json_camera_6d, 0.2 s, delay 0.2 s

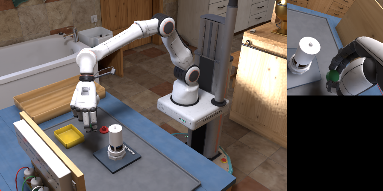R -223 130 1371, 2 85 52, -2 52 -85, 27, tips 21 43 176, 34 90 177, 9 91 178, -15 60 80, -31 60 72. Base. Camera 972, 0 -86 -51
{"arm": {"position": [-0.223, 0.130, 1.371], "rotation": [1.000, -0.004, -0.030, -0.023, 0.519, -0.854], "gripper": 0.027, "thumb": [0.021, 0.043, 0.176], "index": [0.034, 0.090, 0.177], "middle": [0.009, 0.091, 0.178], "ring": [-0.015, 0.060, 0.080], "little": [-0.031, 0.060, 0.072]}, "base": [0.000, 0.000, 0.000]}

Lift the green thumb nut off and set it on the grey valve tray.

{"arm": {"position": [-0.246, 0.176, 1.409], "rotation": [0.858, 0.263, -0.442, -0.514, 0.438, -0.737], "gripper": 0.012, "thumb": [0.021, 0.058, 0.172], "index": [0.032, 0.085, 0.176], "middle": [0.009, 0.084, 0.175], "ring": [-0.015, 0.060, 0.079], "little": [-0.030, 0.060, 0.072]}, "base": [0.000, 0.000, 0.000]}
